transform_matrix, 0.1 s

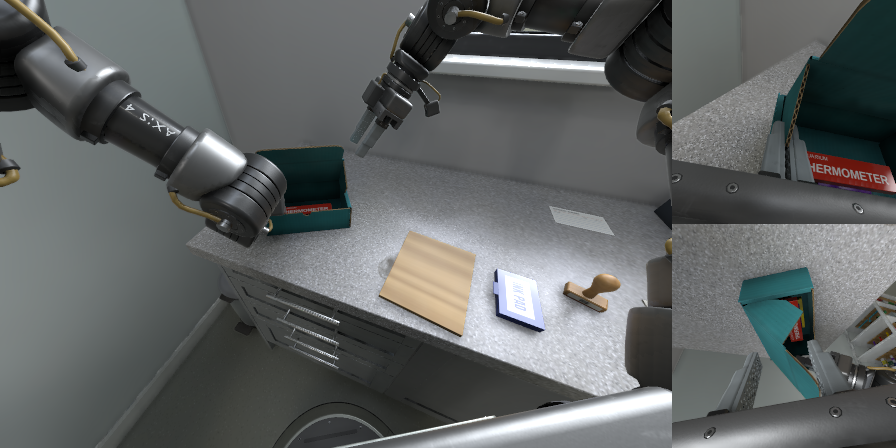R 596 -130 207, 5 50 -86, -100 -1 -6, 51. L 590 97 92, 88 -1 -47, -1 -100 0, 2. Base. Head -8 44. Camera 132 -13 424, 71 -10 -70, -14 -99 0
right matrix: 0.035 -0.998 0.049 0.596 -0.865 -0.005 0.501 -0.130 -0.500 -0.060 -0.864 0.207; gripper: 0.051
left matrix: 0.466 -0.008 0.885 0.590 -0.006 -1.000 -0.006 0.097 0.885 -0.002 -0.466 0.092; gripper: 0.002
base: 0.000 0.000 0.000
head: -0.141 0.770

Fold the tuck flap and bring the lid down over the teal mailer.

right matrix: 0.022 -0.998 0.062 0.620 -0.879 0.010 0.477 -0.085 -0.476 -0.065 -0.877 0.229; gripper: 0.056
left matrix: 0.465 -0.009 0.885 0.590 -0.004 -1.000 -0.009 0.098 0.885 0.001 -0.465 0.092; gripper: 0.000
